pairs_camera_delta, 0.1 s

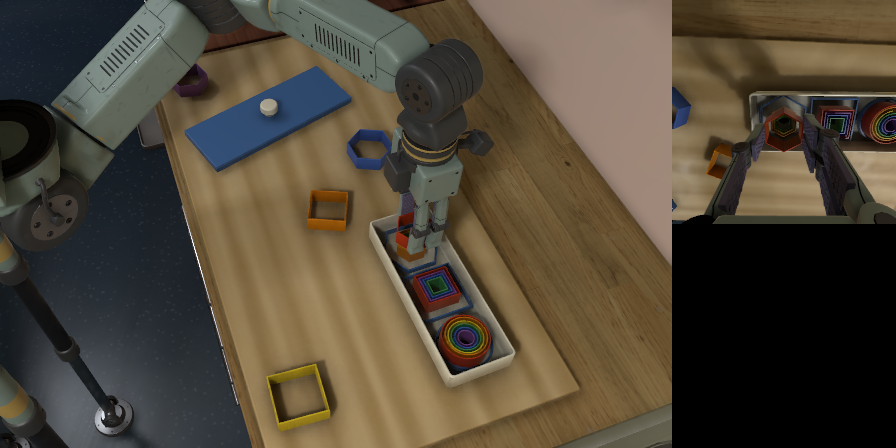R 105 -1 926, -1 60 80, 37 75 -55, 45. Base. Camera 1727, 1 -60 -80

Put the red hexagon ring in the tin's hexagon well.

position x=+0 y=+0 z=+1 grip=-4 | base forward=+0 left=+0 turn_left=+0.0
